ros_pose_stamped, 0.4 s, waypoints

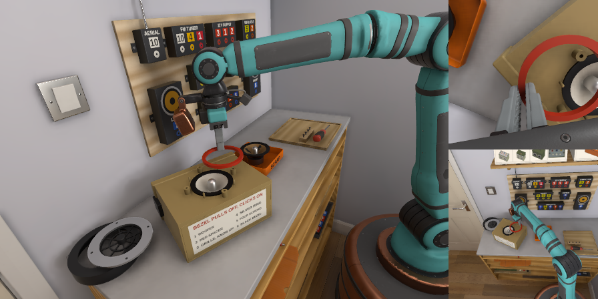R 687 278 992, 0 -1 -100, -54 84 -1, 9. Camera 377 824 1301, 43 -78 -46, -90 -43 -10
pose: {position: {x: 0.6873, y: 0.2778, z: 0.9923}, orientation: {x: 0.279, y: -0.960, z: 0.004, w: 0.001}}
gripper: {position: 0.0086}

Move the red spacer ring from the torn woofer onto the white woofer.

pose: {position: {x: 0.6879, y: 0.3508, z: 0.9890}, orientation: {x: 0.279, y: -0.960, z: 0.000, w: 0.001}}
gripper: {position: 0.0061}
